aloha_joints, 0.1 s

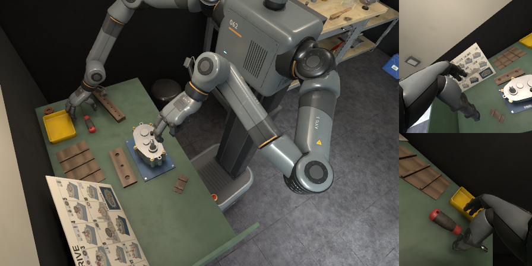R joints 60 66 -118 61 -44 -2 167, 595 -447 889, 0 -3 -100, 99 -12 0, 80, tips 16 -1 124, 28 95 125, 6 95 125, -17 95 121. L joints 52 51 -56 143 38 -104 87, 445 49 1213, 0 0 -100, -100 0 0, 90, tips 17 7 124, 28 -100 124, 6 -100 124, -13 -40 67. Torso joints 843. Base. Camera 698 392 1807, -42 -39 -82, -77 63 10
[0.916, 0.895, -0.977, 2.501, 0.672, -1.817, 1.520, 0.94, 0.017, 0.007, 0.124, 0.028, -0.100, 0.124, 0.006, -0.100, 0.124, -0.013, -0.040, 0.067, 1.052, 1.148, -2.058, 1.071, -0.765, -0.026, 2.909, 0.83, 0.016, -0.001, 0.124, 0.028, 0.095, 0.125, 0.006, 0.095, 0.125, -0.017, 0.095, 0.121, 0.843, 0.000, 0.000, 0.000]

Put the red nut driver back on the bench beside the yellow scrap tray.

[0.917, 0.895, -0.976, 2.502, 0.673, -1.818, 1.521, 0.94, 0.017, 0.007, 0.124, 0.028, -0.100, 0.124, 0.006, -0.100, 0.124, -0.013, -0.040, 0.067, 1.193, 1.240, -2.204, 1.262, -0.403, -0.092, 2.584, 0.89, 0.016, -0.002, 0.124, 0.028, 0.096, 0.125, 0.006, 0.096, 0.125, -0.017, 0.096, 0.121, 0.843, 0.000, 0.000, 0.000]
